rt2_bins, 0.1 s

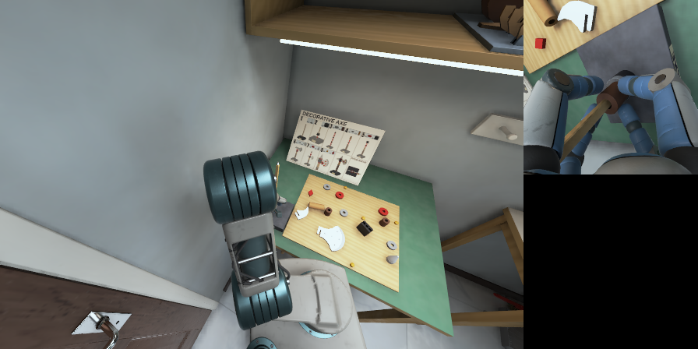R 416 111 97, 29 -37 -88, 18 93 -33, 33, tips 0 -25 158, 25 0 157, 0 27 158, -27 0 158. Base. Camera 17 163 771, 64 0 -77, 0 -100 0

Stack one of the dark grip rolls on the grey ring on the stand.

0 128 128 128 128 128 128 180 128 128 128 128 128 128 128 127 128 129 128 128 128 128 128
